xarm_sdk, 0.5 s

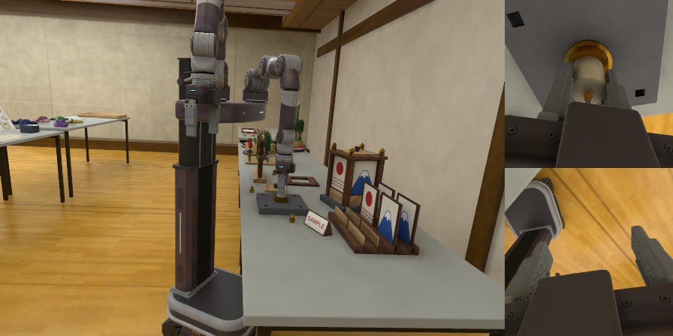R 239 -500 349, 0 0 -100, 0 -100 0, 94. L 318 -38 78, 0 0 -100, 12 -99 0, 36. Base. Camera 750 -1216 443, -43 88 -22, 89 45 5
right.set_servo_cartesian([239.0, -499.9, 348.6, -179.9, 0.1, 0.0])
right.set_gripper_position(850)
left.set_servo_cartesian([317.8, -38.3, 78.0, 179.7, -0.2, 7.1])
left.set_gripper_position(322)
base.move(0.0, 0.0, 0.0)

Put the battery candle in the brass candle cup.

right.set_servo_cartesian([238.9, -499.9, 348.8, -179.9, 0.1, 0.0])
left.set_servo_cartesian([317.3, -38.1, 78.3, 179.8, -0.2, 7.0])
left.set_gripper_position(467)
